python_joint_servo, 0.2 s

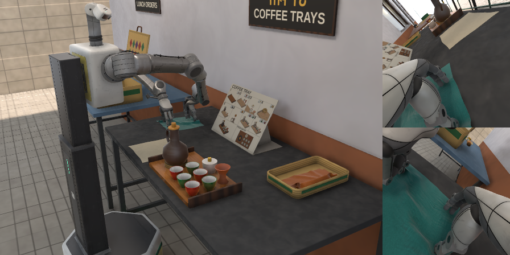R joints 86 13 -130 58 6 21 89, 651 108 17, 1 -3 -100, 12 99 -3, 75, tips 11 5 134, 26 97 135, 7 96 135, -11 43 72. L joints 59 57 -97 93 -51 31 94, 485 138 17, -1 -6 -100, 13 99 -6, 80, tips 10 0 133, 26 -97 135, 7 -97 135, -11 -44 71. Torso joints 784. Base. Camera -568 -1825 828, 50 79 -36, 84 -55 -4
right.servo_j([1.493, 0.231, -2.271, 1.018, 0.113, 0.370, 1.548])
right.gripper.move(0.075)
right.move_thumb(0.011, 0.005, 0.134)
right.move_index(0.026, 0.097, 0.135)
right.move_middle(0.007, 0.096, 0.135)
right.move_ring(-0.011, 0.043, 0.072)
left.servo_j([1.035, 0.987, -1.701, 1.628, -0.891, 0.537, 1.645])
left.gripper.move(0.080)
left.move_thumb(0.010, 0.000, 0.133)
left.move_index(0.026, -0.097, 0.135)
left.move_middle(0.007, -0.097, 0.135)
left.move_ring(-0.011, -0.044, 0.071)
torso.move(0.784)
base.move(0.000, 0.000, 0.000)

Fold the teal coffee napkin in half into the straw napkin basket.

right.servo_j([1.496, 0.216, -2.281, 1.000, 0.118, 0.380, 1.556])
right.gripper.move(0.078)
right.move_thumb(0.011, 0.006, 0.134)
right.move_middle(0.007, 0.104, 0.136)
left.servo_j([1.028, 0.987, -1.696, 1.624, -0.886, 0.541, 1.635])
left.gripper.move(0.079)
left.move_thumb(0.010, -0.002, 0.134)
